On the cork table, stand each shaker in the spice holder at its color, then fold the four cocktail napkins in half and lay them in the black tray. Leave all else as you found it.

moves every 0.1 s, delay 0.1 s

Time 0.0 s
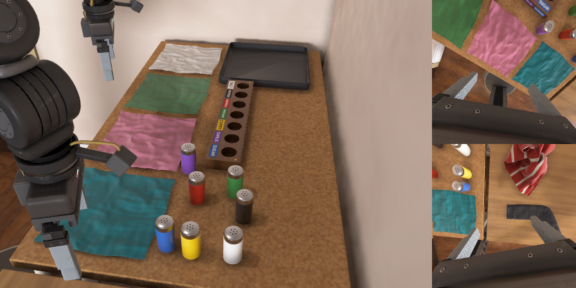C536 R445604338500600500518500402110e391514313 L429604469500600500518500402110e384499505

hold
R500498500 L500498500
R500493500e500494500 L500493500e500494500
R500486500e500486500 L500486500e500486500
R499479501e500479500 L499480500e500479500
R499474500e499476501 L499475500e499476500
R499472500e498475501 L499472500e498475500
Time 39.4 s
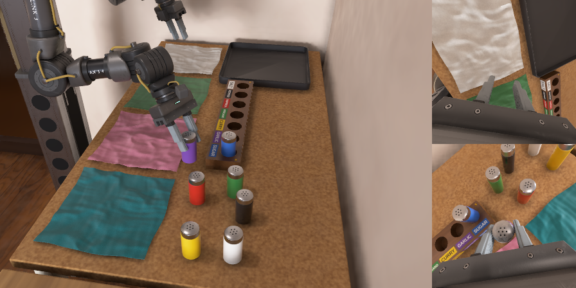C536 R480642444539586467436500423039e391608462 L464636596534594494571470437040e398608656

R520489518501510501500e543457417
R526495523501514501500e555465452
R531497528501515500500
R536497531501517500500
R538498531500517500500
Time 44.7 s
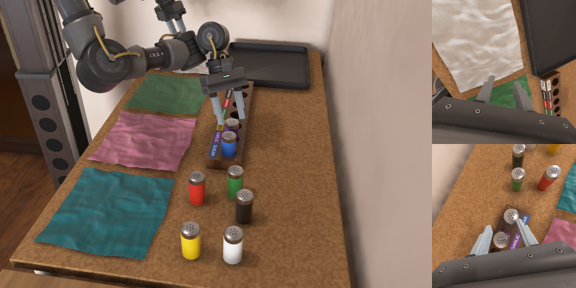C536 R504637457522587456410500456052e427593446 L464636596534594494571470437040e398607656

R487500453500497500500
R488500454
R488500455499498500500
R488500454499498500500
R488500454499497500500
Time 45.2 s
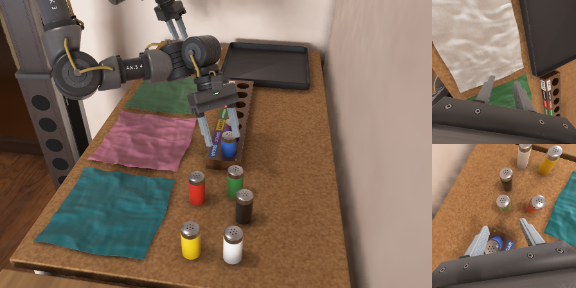C536 R498637434524587457412500452066e414599448 L464636596534594494571470437040e398607656

R487500453
R487501453499497500500
R488500453
R488501454500497500500
R488500454
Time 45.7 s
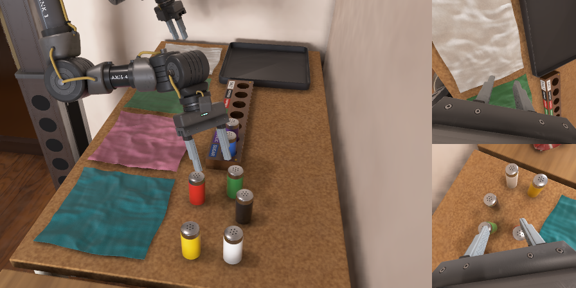C536 R492637412526587458415500448066e410606461 L464635596534594494571470437040e398607656

R488501454500497500500
R488500454
R488500455499497500500
R488501454
R489508458500497500500
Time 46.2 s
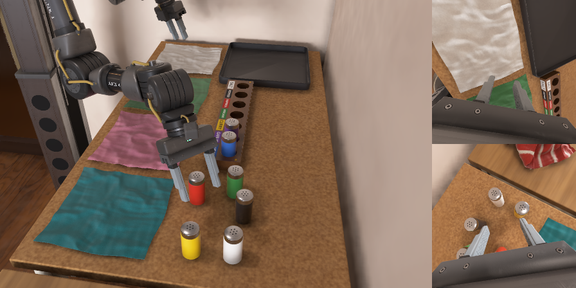C536 R486637390527587459417500444066e419605465 L464635596534594494571470437040e398607656

R491516462
R494530477
R498538489
R500536499
R501525501499500500500
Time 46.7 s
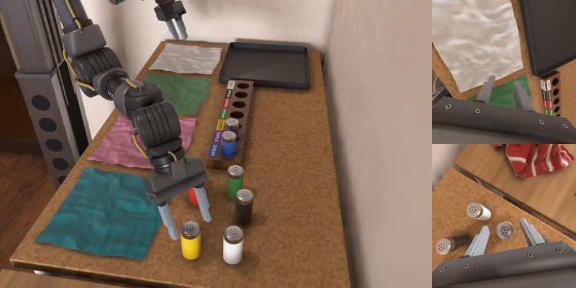C536 R482649377528587460418500442066e424603464 L464635596534594494571470437040e398607656

R500513502
R499506501
hold
R500500500
hold
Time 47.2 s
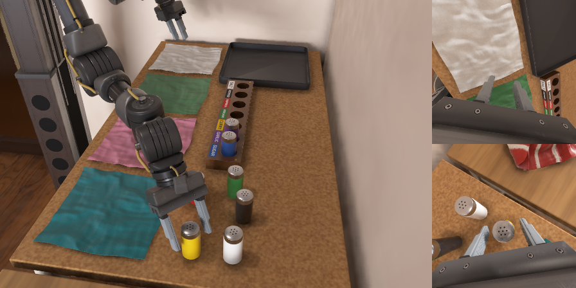C536 R482654377528587459418500442066e424603464 L464636596534594494571470437040e398607656

R500499500500500500495
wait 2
R500500500
R500500500500500500495
hold
R500500500500500500495
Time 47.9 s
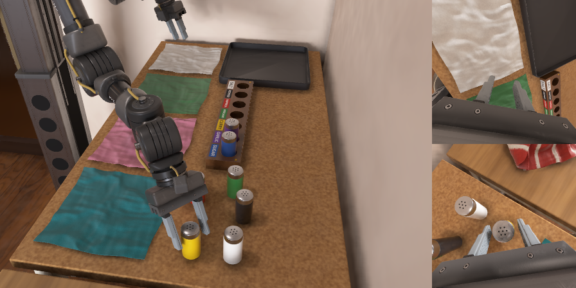C536 R482654377528587459418500442056e424603464 L464635596534594494571470437040e398607656

hold
R500500500500500500495
hold
R500499500500500500495
hold
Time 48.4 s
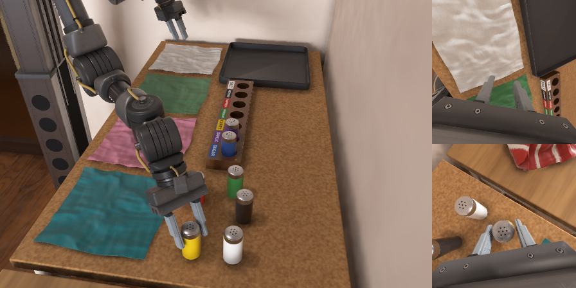C536 R482654377528587459418500442041e424603464 L464635596534594494571470437040e398607656

R500500500500500500495
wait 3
R500500500500500500495
hold
hold
R500489500
R500476500
R500461500
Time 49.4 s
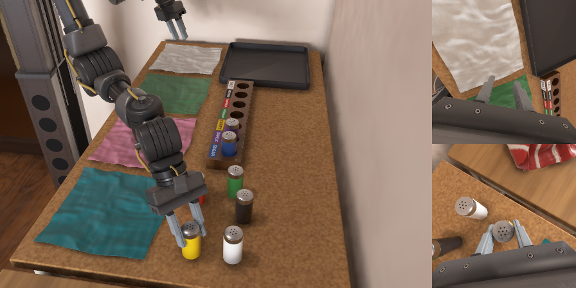C536 R482652377528587459418500442039e424603464 L464636596534594494571470437040e398607656

R500453501
R501449503
R503452508500500499500
R506467522500501499500
R509483537
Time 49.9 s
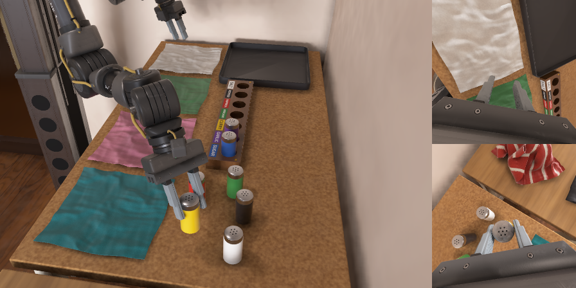C536 R483630379529587459418500443039e421603460 L464635596534594494571470437040e398607656

R512495548500502500500
R513498550500502500500
R513500549500502500500
R513500549500502500500
R513500550501502500500
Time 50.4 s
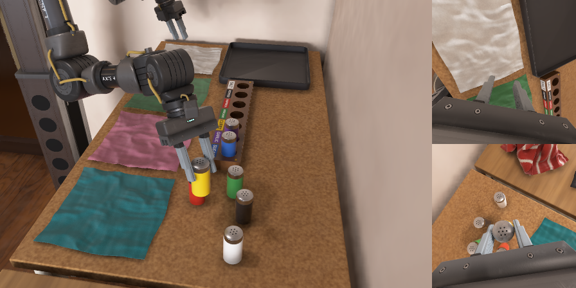C536 R489628401527586458416500445039e409604457 L464635596534594494571470437040e398607656

R513500550501502500500
R513500550501502500500
R513500550500503500500
R513500550
R513500550500502500500
